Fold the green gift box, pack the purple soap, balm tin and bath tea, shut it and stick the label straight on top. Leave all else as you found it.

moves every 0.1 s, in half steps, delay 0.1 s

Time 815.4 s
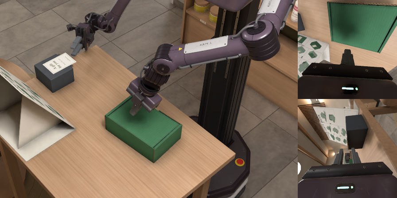C546 R428829629470500405500600500025e494764669 L494809526466594507573531439000e583709507

R500498489
R495498473
R494498466
R494498469
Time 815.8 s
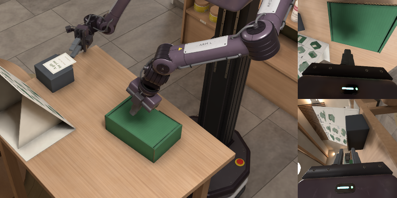C546 R426830624470500405500600500025e493764667 L494809526466594507573531439000e583709507

R495496473
R495496476
R497496483
R501498493
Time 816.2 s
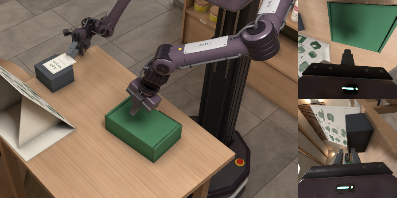C546 R424829619470500405500600500025e492764665 L494809526466594507573531439000e583709507

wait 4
R504498501
hold
hold
R504498501500500500475
hold
